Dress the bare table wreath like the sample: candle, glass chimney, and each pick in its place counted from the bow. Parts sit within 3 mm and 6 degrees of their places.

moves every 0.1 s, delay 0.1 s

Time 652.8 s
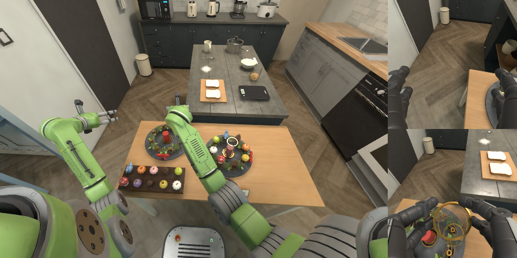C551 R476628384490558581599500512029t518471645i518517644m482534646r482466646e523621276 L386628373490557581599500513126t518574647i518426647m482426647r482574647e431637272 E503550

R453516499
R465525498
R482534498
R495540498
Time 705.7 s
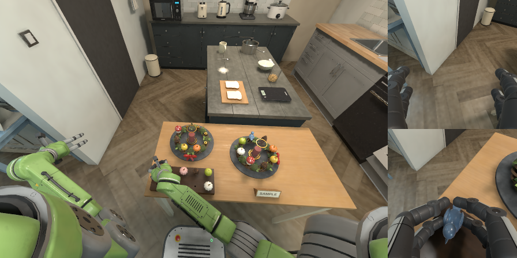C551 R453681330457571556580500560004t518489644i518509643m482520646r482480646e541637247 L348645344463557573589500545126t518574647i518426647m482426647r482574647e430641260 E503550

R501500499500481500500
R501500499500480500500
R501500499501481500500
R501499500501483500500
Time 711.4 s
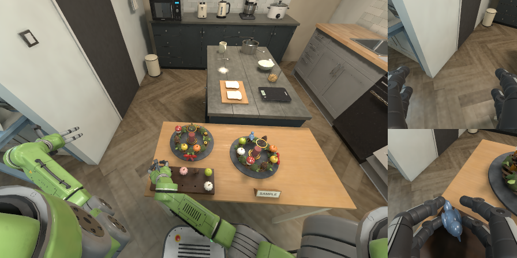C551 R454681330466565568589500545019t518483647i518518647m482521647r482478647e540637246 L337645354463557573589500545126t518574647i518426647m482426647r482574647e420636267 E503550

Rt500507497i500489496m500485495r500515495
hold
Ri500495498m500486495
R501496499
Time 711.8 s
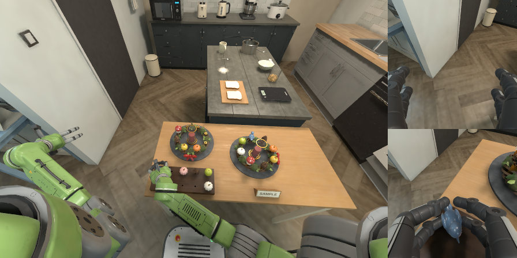C551 R454681330466565568589500545002t518490644i518508643m482519647r482479647e540637246 L337645354463557573589500545126t518574647i518426647m482426647r482574647e420636267 E503550

R501489499
R501481499
R502476500500499500500
R509476503500498500500
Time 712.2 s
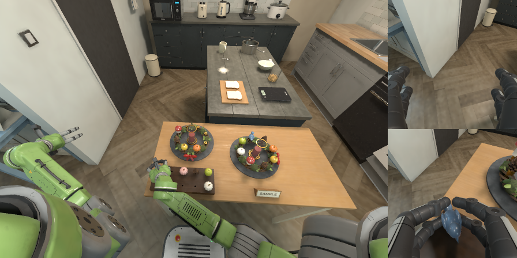C551 R454675330465565568589500546001t518490644i518507642m482519646r482479647e541636246 L337645354463557573589500545126t518574647i518426647m482426647r482574647e420636267 E503550

R518477509500496501500
R529480516500493500500
R538480521501491500500
R544480524501491500500
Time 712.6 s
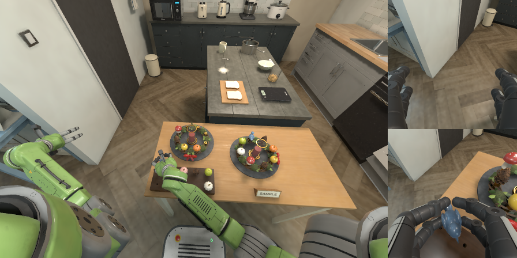C551 R464666337459564565584500554001t518490644i518507642m482519646r482479647e547634244 L337645354463557573589500545126t518574647i518426647m482426647r482574647e420636267 E503550

R546481526500490500500
R546481528500490500500
R544482529500490500500
R542481531500489500500
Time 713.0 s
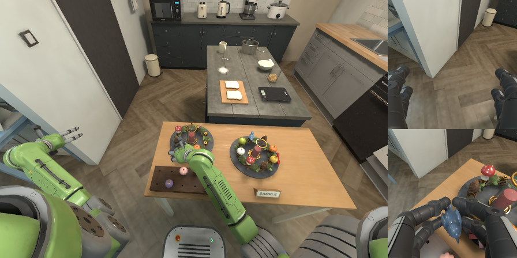C551 R483659348450564558576500565001t518490644i518507642m482519646r482479647e549633244 L336645354463557573589500545126t518574647i518426647m482426647r482574647e419636267 E503550

R541481534500489500500
R539481536501490500500
R537482537501490500500
R535482539500490500500
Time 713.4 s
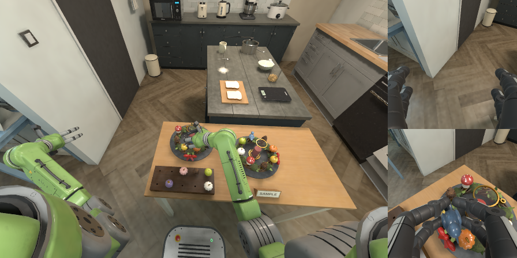C551 R499651363441564550565500576001t518490644i518507642m482519646r482479647e548629257 L337645354463557573589500545126t518574647i518426647m482426647r482574647e419636267 E503550

R534483542500490500500
R532488542500490499500
R531496542500490499500
R528509537500491500500
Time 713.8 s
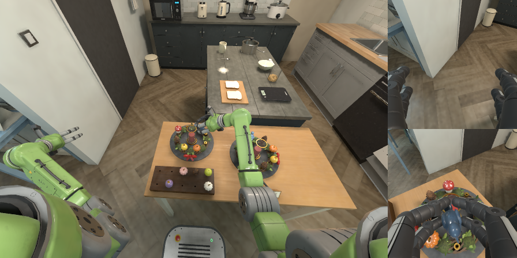C551 R512647380435564540553500585001t518490644i518507642m482519646r482479647e552622279 L336645354463557573589500545126t518574647i518426647m482426647r482574647e419636267 E503550

R523524530500492500500
R516535520500494500500
R509538511501495500500
R505534504501497499500
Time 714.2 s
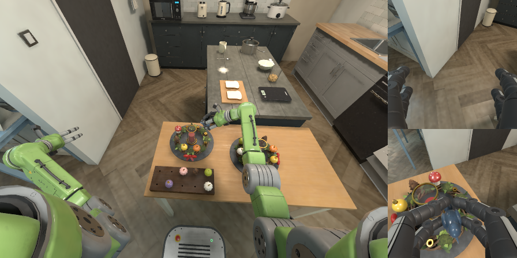C551 R519659389430564533543501590001t518490644i518507642m482519646r482479647e556619291 L336645353463557573589500545126t518574647i518426647m482426647r482574647e419636266 E503550

R502526500501498499500
R500515499
R500506499
hold
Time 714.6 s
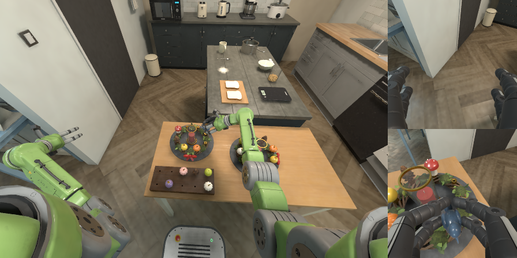C551 R519667390430564532541500591001t518490644i518507642m482519646r482479647e556620293 L336645353463557573589500545126t518574647i518426647m482426647r482574647e419636267 E503550

hold
hold
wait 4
R501500499500497500500
R500502500500492500500
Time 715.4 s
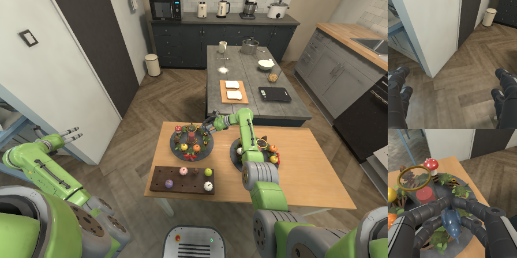C551 R519667390430564532541500591001t518490644i518507642m482519646r482479647e556619294 L336645353463557573589500545126t518574647i518426647m482426647r482574647e419636267 E503550

R500504501500491500500
R501505501
R501505499
R501504498
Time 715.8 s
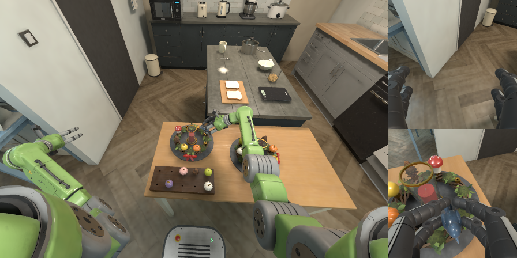C551 R519669390428564525533500594001t518490644i518507642m482519646r482479647e557617298 L336645353463557573589500545126t518574647i518426647m482426647r482574647e419636266 E503550

R501505497
R501505498
R501505499
R501505500
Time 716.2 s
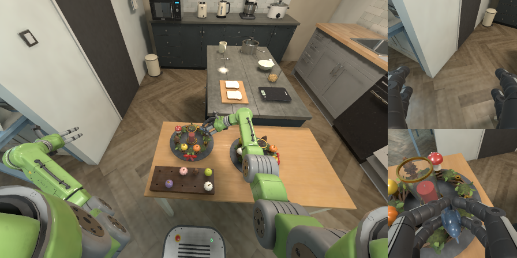C551 R519671390428564525533500594001t518490644i518507642m482519646r482479647e557617299 L336645353463557573589500545126t518574647i518426647m482426647r482574647e419636267 E503550

R501506499
R501505499
R501505499
R501505499
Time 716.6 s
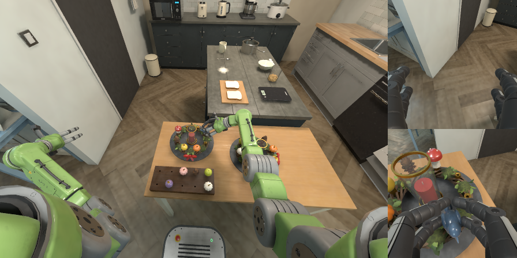C551 R519674390428564525533500594001t518490644i518507642m482519646r482479647e557617299 L336645353463557573589500545126t518574647i518426647m482426647r482574647e419636267 E503550

R501505498
hold
hold
R501499499500500501500
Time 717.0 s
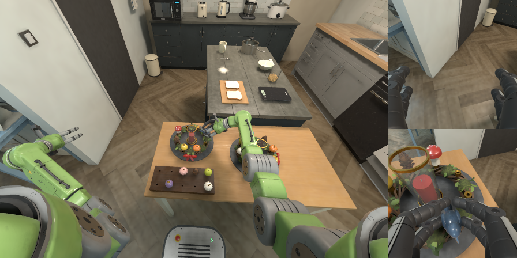C551 R519676390428564525533500594001t518490644i518507642m482519646r482479647e557618299 L336645353463557573589500545126t518574647i518426647m482426647r482574647e419636267 E503550

Rt500497501i500503501m500490497r500511496
Rt500489502i500512503m500499499r500502498
Rt500483503i500520504m500508500r500494500
Rt500484502i500519503m500510500r500492500
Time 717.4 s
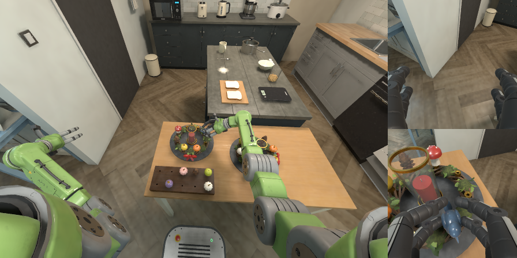C551 R519676390427564525533500594021t518480646i518517645m482521646r482477646e557618300 L336645353463557573589500545126t518574647i518426647m482426647r482574647e419636267 E503550

Rm500510500r500492500
Rm500505500r500496500
Rt500499500i500502500
R501494499t500495500i500506500m500505500r500495500
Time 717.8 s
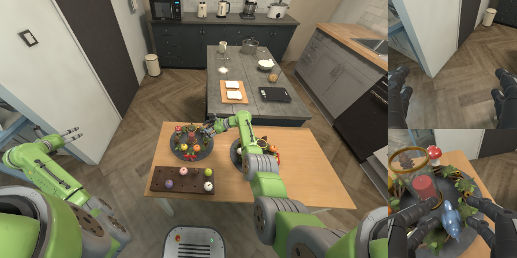C551 R519676390427564525533500594043t518470647i518529646m482530646r482471646e557618299 L336645353463557573589500545126t518574647i518426647m482426647r482574647e419636267 E503550

R501487498t500495500
R500477496499499501500r500495500
R499469492498499501500t500498500
R497468483497499501500e498501488
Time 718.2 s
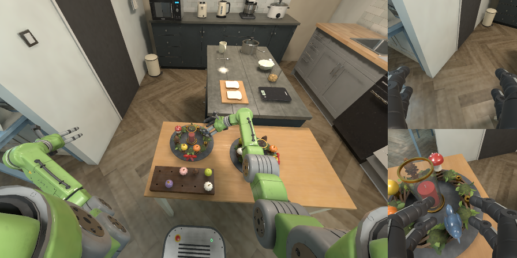C551 R518667389427564524532502595053t518466647i518534646m482534646r482466646e557617298 L336645353463557573589500545126t518574647i518426647m482426647r482574647e419636266 E503550

R494473471495498501500e497506480 Le499502502
R491484460494497502500
R488495452493497503500
R487504447493497503500
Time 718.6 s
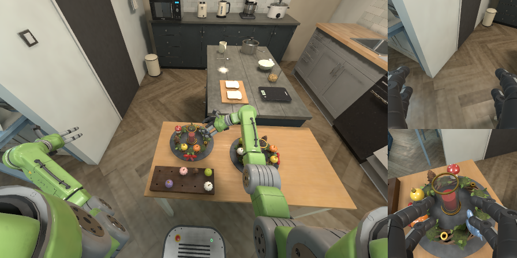C551 R515660374425564518530509595053t518465647i518535646m482534646r482465646e555621286 L336645353463557573589500545126t518574647i518426647m482426647r482574647e419636267 E503550

R487507447492497503500
R487508447492497503500
R487509447492497502500
R487509447492497502500
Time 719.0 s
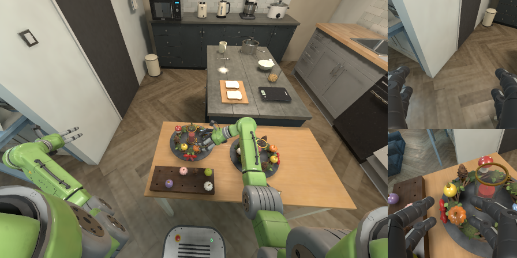C551 R509663353423563509527520594053t518465647i518535646m482534646r482465646e553625270 L336645354463557573589500545126t518574647i518426647m482426647r482574647e419636267 E503550

R487508448492496503500
R488508451493497502500
R490507457494497502500
R493506467495498502500
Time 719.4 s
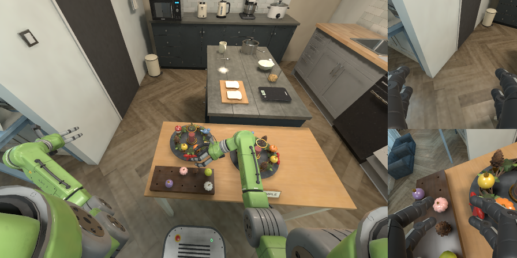C551 R504666333421562501524529593053t518465647i518535646m482534646r482465646e551627256 L336645354463557573589500545126t518574647i518426647m482426647r482574647e419636267 E503550

R495504477496498501500
R497502487
hold
hold
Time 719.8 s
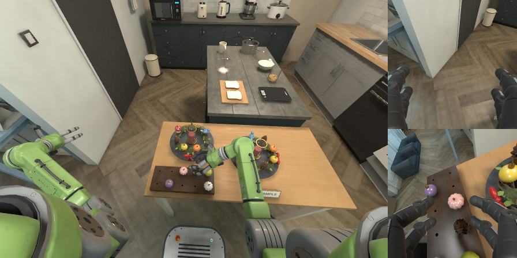C551 R502667327421561497522532592053t518465647i518535646m482534646r482465646e551628252 L336645354463557573589500545126t518574647i518426647m482426647r482574647e419636267 E503550

hold
hold
R501510499t500503500i500497500m500497500r500503500
R501520499500500501500t500504499i500495499m500495499r500505499
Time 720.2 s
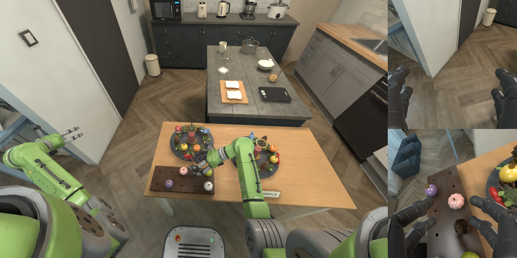C551 R502668327421561497522532592052t518466647i518534646m482534646r482465646e551628252 L336645354463557573589500545126t518574647i518426647m482426647r482574647e419636267 E503550

R501526500t500502500i500498500m500498500r500502500
R501526500t500502500i500497500m500497500r500503500
R501521499t500500501i500500501m500500501r500500501
R501513498
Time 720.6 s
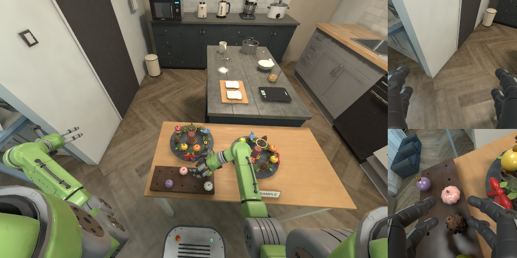C551 R502679327420560497521533592046t518469647i518531646m482531646r482469646e551631253 L336645354463557573589500545126t518574647i518426647m482426647r482574647e419636267 E503550

R501505499m500501500
hold
hold
hold
R501500499t500507500i500494500m500495501r500506500
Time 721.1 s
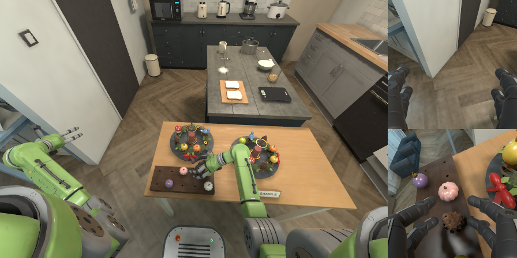C551 R502680327420560497521533592047t518468647i518531647m482531646r482468647e551631253 L336645354463557573589500545126t518574647i518426647m482426647r482574647e419636267 E503550

Rt500512500i500488500m500489501r500512500
Rt500513500i500487500m500488500r500513500
Rt500505500m500490500
Rt500502498i500497498m500494497r500505497
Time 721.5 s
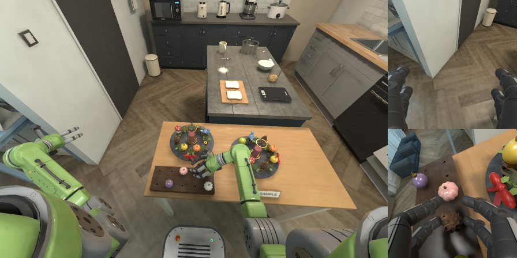C551 R502680327420560497522533592022t518481647i518519647m482524648r482476648e551631253 L336645354463557573589500545126t518574647i518426647m482426647r482574647e419636267 E503550

Rt500504498i500495497m500489496r500510496
Rt500506497i500493496m500487495r500512495
Rr500512496
Rt500502499
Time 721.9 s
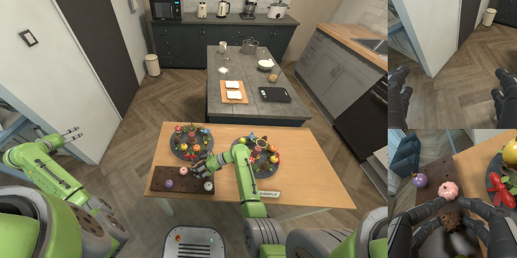C551 R502680327420560497521533592011t518486644i518513643m482524647r482477646e551631253 L336645354463557573589500545126t518574647i518426647m482426647r482574647e419636267 E503550

R501495499i500499500
R501488499
R502478500500501500500e500497498
R503469501500502500500e500495497
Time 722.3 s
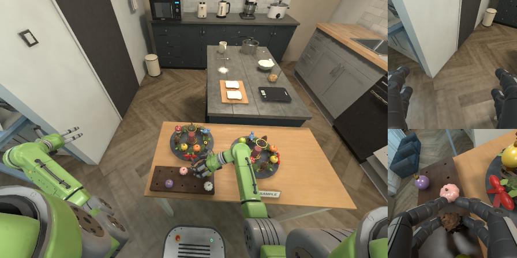C551 R502676328420561498522533592009t518486644i518512643m482524647r482477646e551630252 L336645354463557573589500545126t518574647i518426647m482426647r482574647e419636267 E503550

R508467507500506500500
R517471517500511500500
R525479527500515500500
R531487535500517500500
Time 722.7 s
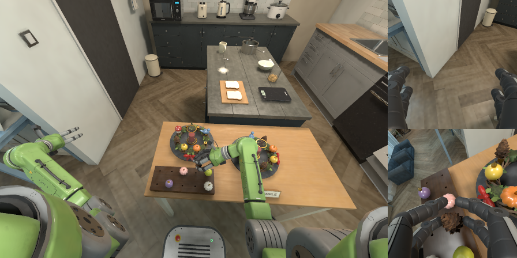C551 R508664335421561509535532588009t518486644i518512643m482524647r482477646e552628252 L336645354463557573589500545126t518574647i518426647m482426647r482574647e419636267 E503550

R531494540500519500500
R526497544500520500500
R517497546500520500500
R508497549501520500500
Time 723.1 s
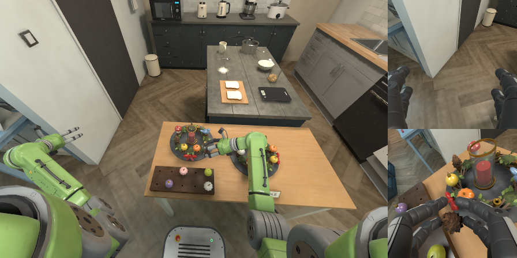C551 R519663353426561529557534575009t518486644i518512643m482524647r482477646e554628259 L336645354463557573589500545126t518574647i518426647m482426647r482574647e419636267 E503550

R502499547501518499500
R500503541501517499500
R499507531501514500500
R499511518501509500500
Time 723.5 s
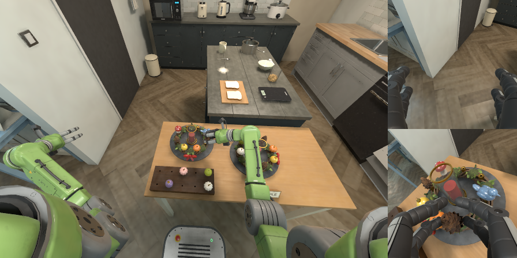C551 R520664371435561545573533560009t518486644i518512643m482524647r482477646e553628265 L336645354463557573589500545126t518574647i518426647m482426647r482574647e419636267 E503550

R500510508501505500500
hold
hold
R500500499
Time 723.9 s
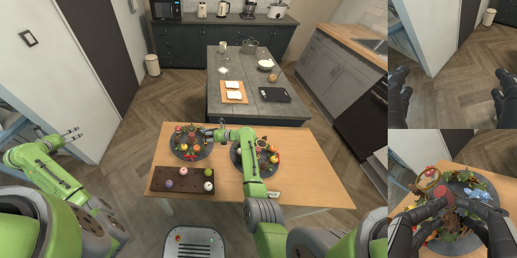C551 R519666374437561549575533557009t518486644i518512643m482524647r482477646e553629266 L336645354463557573589500545126t518574647i518426647m482426647r482574647e419636267 E503550

hold
hold
R501499499
R501500499
R500502499
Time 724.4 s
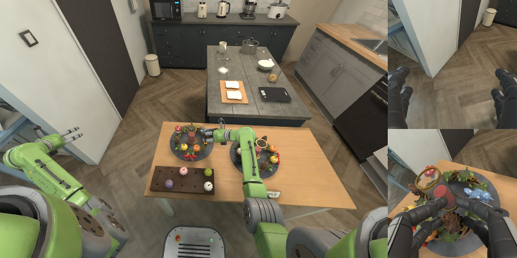C551 R519667374437561549575533557009t518486644i518512643m482524647r482477646e553629266 L336645354463557573589500545126t518574647i518426647m482426647r482574647e419636267 E503550

R500504499
R500505499
R501506499
R501506499
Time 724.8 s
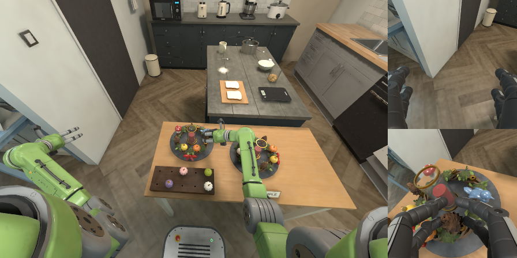C551 R519669374437561549575533557009t518486644i518512643m482524647r482477646e553629266 L336645354463557573589500545126t518574647i518426647m482426647r482574647e419636267 E503550

R501505499
R501505499
R501505499
R501505499
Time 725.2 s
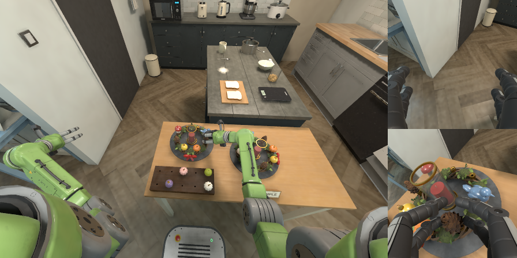C551 R519671374437561549575533557009t518486644i518512643m482524647r482477646e553630266 L336645354463557573589500545126t518574647i518426647m482426647r482574647e419636267 E503550

R501505499
R501506499
R501506499
R501505499
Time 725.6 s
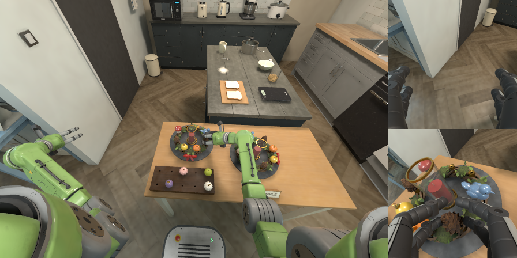C551 R519674374437561549575533557009t518486644i518512643m482524647r482477646e553631266 L336645354463557573589500545126t518574647i518426647m482426647r482574647e419636267 E503550

R501505499
hold
hold
hold
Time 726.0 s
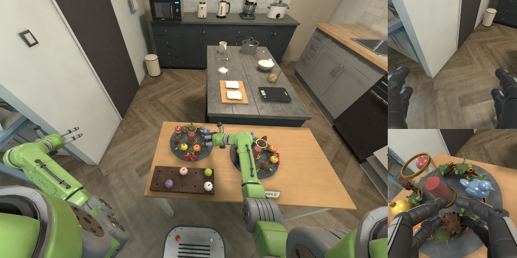C551 R519675374437560549575533557009t518486644i518512643m482524647r482477646e553631266 L336645354463557573589500545126t518574647i518426647m482426647r482574647e419636267 E503550

hold
Rt500496501i500505501m500492497r500507498
Rt500488502i500513503m500501499r500498500
Rt500484502i500518503m500507499r500493500
Ri500515502m500507500r500492500
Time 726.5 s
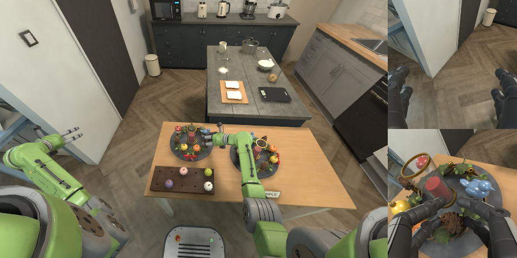C551 R519675374437561549575533557025t518478645i518519645m482525646r482475646e553631266 L336645354463557573589500545126t518574647i518426647m482426647r482574647e419636267 E503550

Rm500506500
Rm500503501
R501496499r500499500 L503497501t500494500i500506500m500506500r500494500
R501490499501501500500 L508495505499500500500t500489500i500511500m500511500r500489500
